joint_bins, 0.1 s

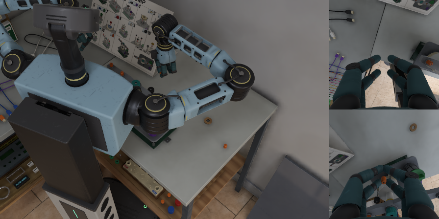R joints 89 47 -79 123 -86 99 32, 381 -133 215, 0 0 -100, -72 -70 0, 0, tips 18 -7 128, 19 5 127, -19 10 131, -19 -13 131. L joints 122 66 -104 132 -70 93 -25, 346 212 260, 0 0 -100, 0 -100 0, 14, tips 19 15 131, 19 -15 131, -19 -15 131, -19 15 131. Torso joints 750. Base. Camera -469 -499 1230, 54 24 -81, 40 -92 0

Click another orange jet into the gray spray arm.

132 112 130 125 132 131 116 0 128 128 128 128 128 128 128 128 128 128 128 128 128 128 128 128 128 128 128 32 128 128 128 128 128 128 128 128 128 128 128 128 128 128 128 128
